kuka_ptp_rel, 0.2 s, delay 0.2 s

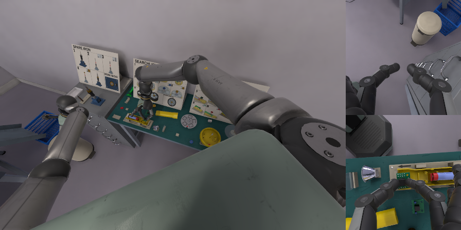R joints 81 7 -111 54 -64 27 92, 563 -16 81, -26 28 -92, 67 75 4, 9, tips 0 -16 145, 23 87 140, 0 11 146, -23 88 140. L joints 41 19 -35 56 53 -94 139, 658 435 106, 4 54 -84, 100 -7 0, 12, tips 0 16 145, 23 -102 129, 0 -14 146, -23 -101 131. Torso joints 816. Base. Head -23 57. Camera 121 -26 749, 49 -21 -84, -39 -92 0

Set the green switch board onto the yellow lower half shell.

R: PTP_REL {A1 -0.19, A2 -1.63, A3 -0.51, A4 -1.43, A5 0.16, A6 -0.94, A7 0.41}
R: GRIP(0.0)
L: PTP_REL {A1 0.05, A2 -0.03, A3 -0.09, A4 -0.05, A5 0.01, A6 -0.03, A7 0.04}
